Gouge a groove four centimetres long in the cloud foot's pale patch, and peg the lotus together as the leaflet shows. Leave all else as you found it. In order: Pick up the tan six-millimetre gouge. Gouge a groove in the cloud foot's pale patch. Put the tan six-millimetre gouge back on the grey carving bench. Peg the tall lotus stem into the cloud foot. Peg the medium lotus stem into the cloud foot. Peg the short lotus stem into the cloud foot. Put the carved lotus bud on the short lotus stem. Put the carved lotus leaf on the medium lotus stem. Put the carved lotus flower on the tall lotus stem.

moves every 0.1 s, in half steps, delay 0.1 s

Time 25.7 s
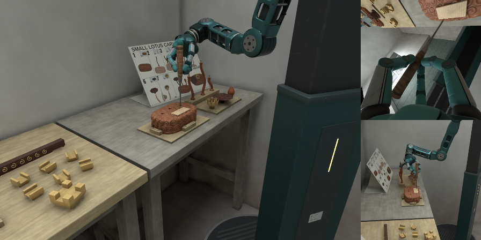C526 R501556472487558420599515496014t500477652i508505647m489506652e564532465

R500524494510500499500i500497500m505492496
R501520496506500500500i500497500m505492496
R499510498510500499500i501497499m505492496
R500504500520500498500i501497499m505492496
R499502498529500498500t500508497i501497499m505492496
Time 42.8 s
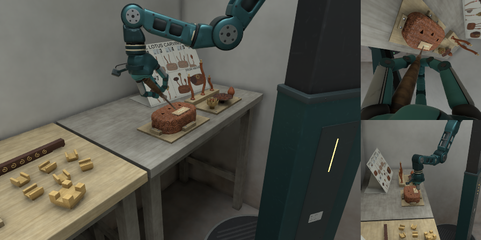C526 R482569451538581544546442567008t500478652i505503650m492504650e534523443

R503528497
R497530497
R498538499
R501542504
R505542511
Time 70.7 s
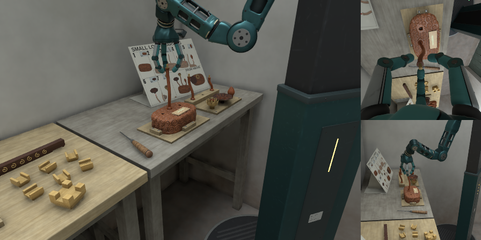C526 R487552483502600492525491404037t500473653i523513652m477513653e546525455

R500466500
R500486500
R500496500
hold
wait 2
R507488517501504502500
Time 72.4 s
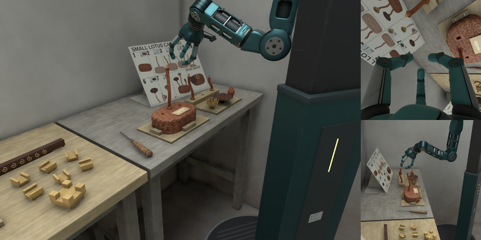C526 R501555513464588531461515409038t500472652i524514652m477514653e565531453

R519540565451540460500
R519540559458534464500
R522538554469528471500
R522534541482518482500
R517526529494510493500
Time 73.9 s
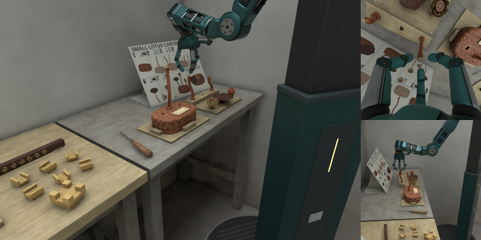C526 R508572532500600500433500426034t500474652i522513652m478513653e545520475

R500536500t500505500i496498500m505497500
R500520500t500505500i496498500m505497500
R500506500t500505500m505497500
Rt500505500i496498500m505497500
Rt500505500i496498500m505497500
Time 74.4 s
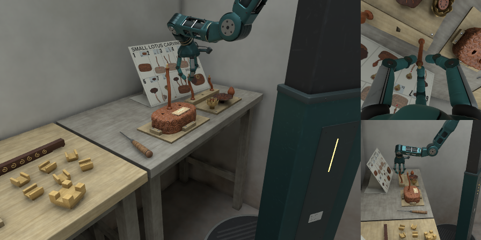C526 R508578532500600500433500426020t500482652i517510652m485508653e546520475

Rt500505500i496498500m505497499
Rt500505500i496498500m505497499
Rt500501500i499500500m502499499
Rt500503498i495497497m505497497
Rt500506496i491495495m509495495
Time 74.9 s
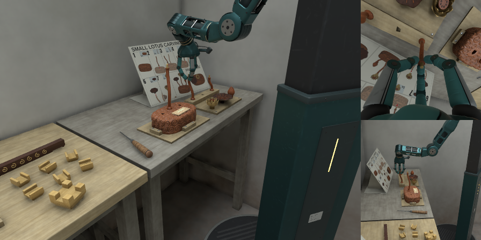C526 R508578532500600500433500426012t500486653i514508653m489506653e546520475

hold
Rm507496496
hold
R500498500
R500486500
R501472498
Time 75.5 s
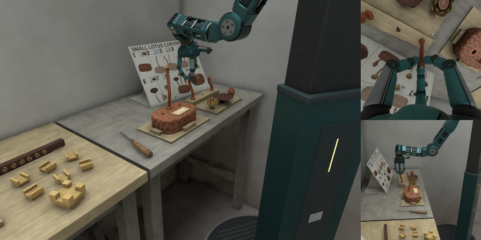C526 R508578532500600500433500426009t500487652i513508652m491505652e546520475

R507466488500498500500
R513464471500494500500
R516466441500482500500
R517470414500466500500
R509472400499450498500
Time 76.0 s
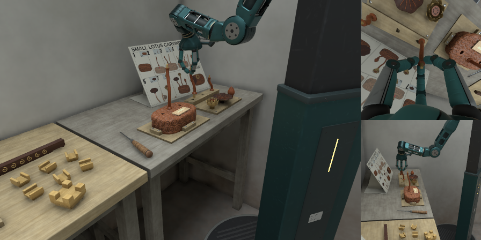C526 R511569523500600500440500420009t500487652i513508652m491505652e552526466

R497470395499438498500
R485472398498432501500
R479476404498430501500
R472478408498428501500
R466480410498428501500
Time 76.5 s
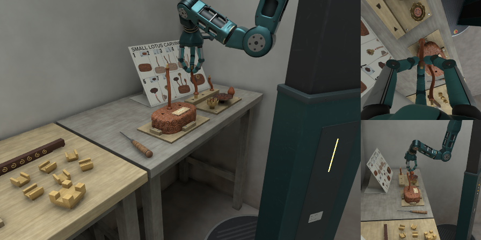C526 R509561495500600501497501400009t500487652i513508652m491505652e564530452

R458484410500428500500i492494495m506497497
R449488411500430500500i492494495
R440492413498434501500i493494496
R429500420498438501500
R424512439498450501500i493495496
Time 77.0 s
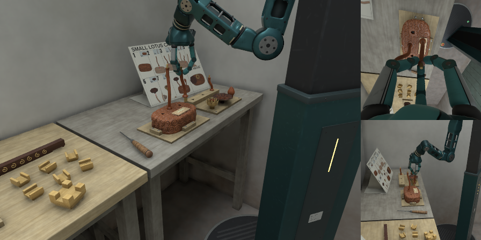C526 R495557471500600501559501420009t500487652i513507652m491505652e563530448

R426522459498462501500i493494496
R443524481498478501500i493494496
R461520495498492501500i493494496
R480510502i493494496
Ri493494496
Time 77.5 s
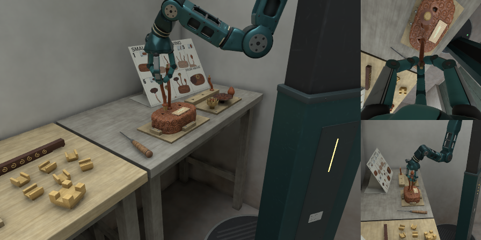C526 R480563463501600501578500437009t500487652i513508652m491505652e555529448

R501500502i493494496
R500500500499500502500i493494496m505497498
R500500500i493494496
Ri493494496
Ri494495497m504498498
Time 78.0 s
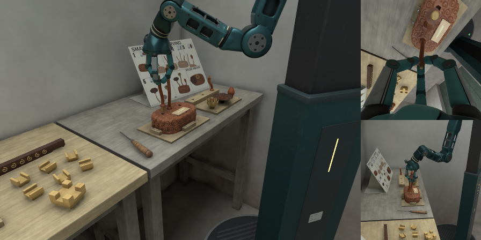C526 R480563463499600500577500437009t500487652i513507652m490505652e555529448

Rt500504498i495495497m503499498
Ri495495497
Ri495495497
R500502500i495495497
R498508499i495495497
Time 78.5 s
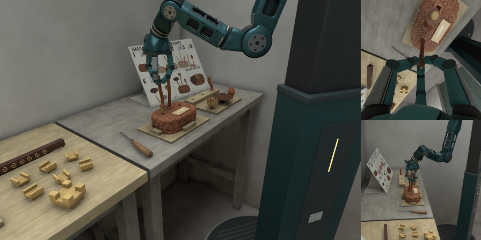C526 R480563463499600500577500437010t500487652i513508652m490506652e555529448

R497516497i495495497m503498499
R497518497i495495497
R499518498i495495497
R500518500i495495497
R500518500i495495497
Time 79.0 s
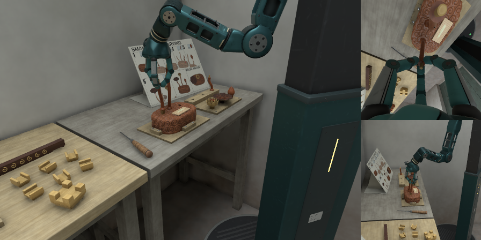C526 R479567463500600500577500437010t500487652i513508652m490506652e556529448

R500518500i495495497
R500516500i495495497
R500508500i495495497
Ri495495497
Ri496495497
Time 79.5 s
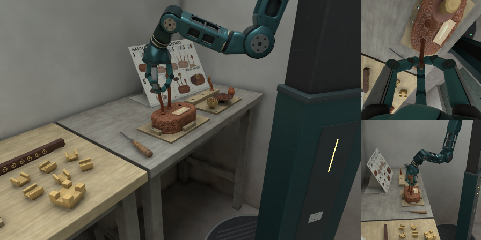C526 R479570463499600500577500437009t500487652i513507651m490506652e557529448

Ri496495497
Ri496496497
Ri496496498
Ri496496498
Ri496496498
Rt500503499i497497498
R500502500t500501500i499499500m501500500
Rt500499500i501500500m499500500
Rt500499500i501501500m499501500
R500498500t500498500i502501500m498501500
R500494500t500497500i502501500m497501500
R500492500t500494500i505503500m493504500
R500486500t500488500i510506500m488507500
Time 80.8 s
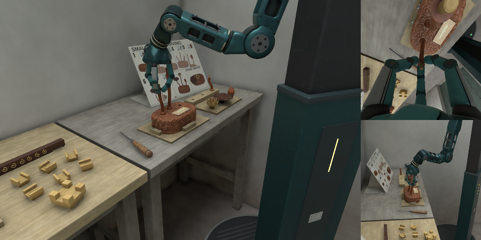C526 R480570463499600500577500437015t500484652i515509652m488507653e557529448

R500480500i509505501
R498474501i505503501
R498470501i502501501
R500470500
R502474499t500499501
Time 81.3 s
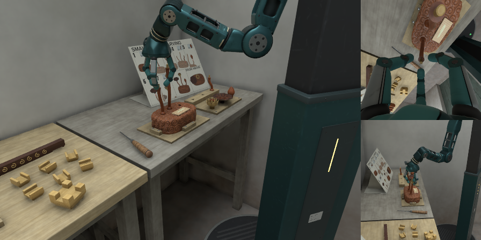C526 R479563463499600500577501437038t500473652i524514653m477514653e555529448

R502486499
hold
hold
hold
hold
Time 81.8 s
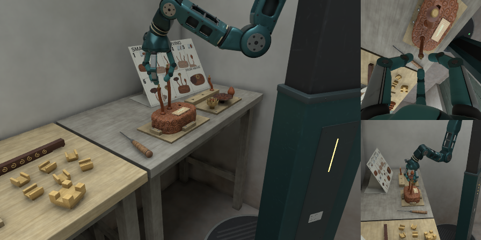C526 R480561463499600500577500437039t500472653i524514653m476514653e554529448

hold
R505480511500502500500
R513460523501506502500
R524444541502514508500
R536438560504522513500
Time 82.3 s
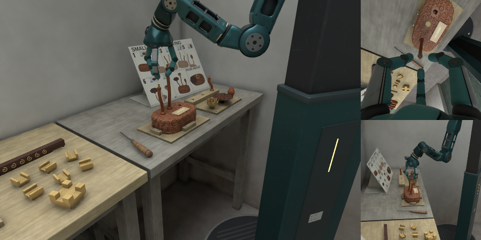C526 R482553468497600501574503433039t500472653i524514653m476514653e554528449

R550450581507534525500
R561472595513542538500
R566492600517548545500
R566508598520552546500
R563520596519554544500
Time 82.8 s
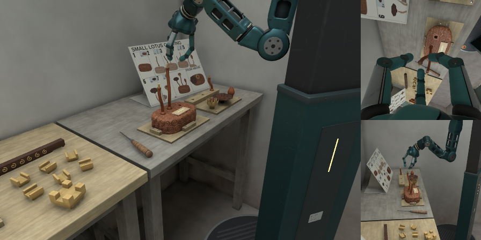C526 R497547493466592519536531412039t500472653i524514653m476514653e576532447

R559528597515556537500
R555536599505556524500
R553542599492558509500
R552546602478558496500
R552548602465556485500
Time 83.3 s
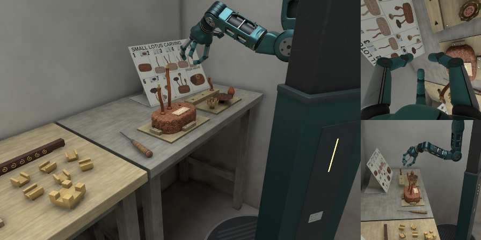C526 R513556521467587537480532407039t500472653i524514653m476514653e579532446

R550550600456554477500
R550550600454552476500
R549550598456548477500
R550552596462544482500
R550550588474534489500
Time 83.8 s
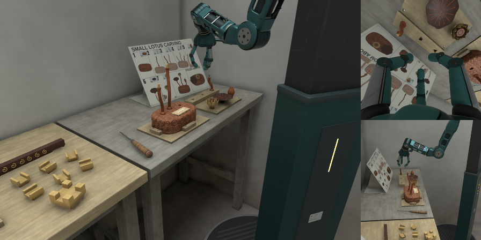C526 R527570547496600507442503419039t500472653i524514653m476514653e557524475

R544544575486524494500
R532532553494512495500
R520520534501504498500
R509510516
hold
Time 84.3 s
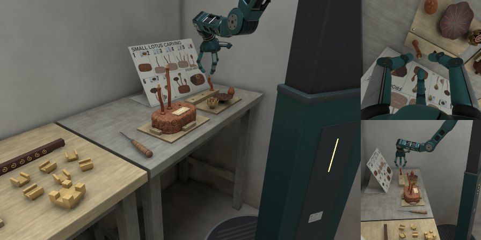C526 R535578560500600500433500426039t500472653i524514653m476514653e555517489

R498500501500500500500
hold
hold
hold
hold
R499520498t500506500i495497500m505497500
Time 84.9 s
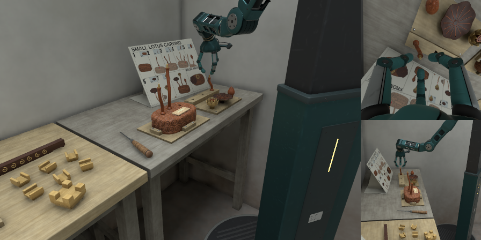C526 R535578560500600500433500426039t500472653i524514653m476514653e554517489

R499540498
R500544500t500506500i495497500
R500534500t500506500i495497500m505497500
R500520500t500506500i495497500m505497500
R500506500t500506500i495497500m505497500
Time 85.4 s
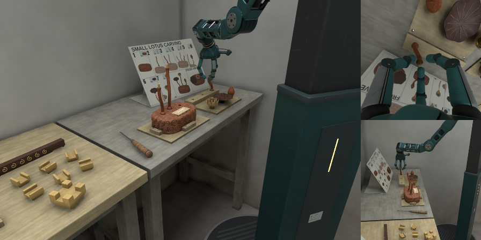C526 R535587560500600500433500426024t500480653i518510653m482510653e554516490

Rt500506500i495497500m505497500
Rt500506500i495497500m505497500
Rt500506500i495497500m505497500
Rt500502499i497499499m502499499
Rt500505497i493496496m507496496
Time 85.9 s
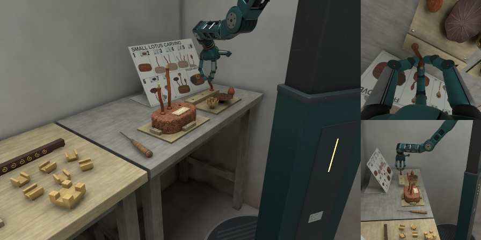C526 R535587560500600500433500426012t500488654i513507654m487507654e554516490

Rt500507495i490494493m510494493
Rt500507496i491495494m510495494
Ri492495495m509495495
hold
hold
R500484500
